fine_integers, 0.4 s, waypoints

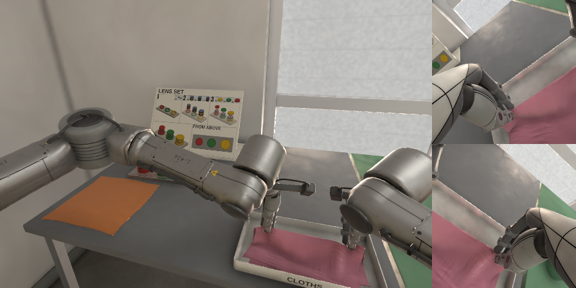R 625 -368 922, -9 0 -100, 99 9 -9, 0, tips 17 43 134, 26 57 135, 7 57 135, -11 46 62. L 610 -187 924, -9 0 -100, -99 -9 9, 0, tips 17 -41 134, 25 -55 135, 7 -56 134, -11 -45 62. Base. Camera 135 -263 1338, 84 36 -40, 39 -92 -2
62484,-36849,92234,-20683,-22725,1020,0,1736,4311,13369,2611,5664,13536,711,5677,13459,-1067,4583,6199,60999,-18709,92356,22713,-20805,-1028,0,1708,-4137,13360,2529,-5532,13504,703,-5578,13440,-1065,-4537,6211,0,0,0

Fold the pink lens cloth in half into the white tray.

66004,-36502,89190,-20405,-22435,1668,0,1737,4923,13173,2492,5239,13375,688,5453,13358,-1064,4545,6222,64539,-18433,89268,22330,-20489,-1514,0,1715,-4462,13225,2502,-5280,13408,684,-5391,13351,-1061,-4517,6239,-5,-4,-2
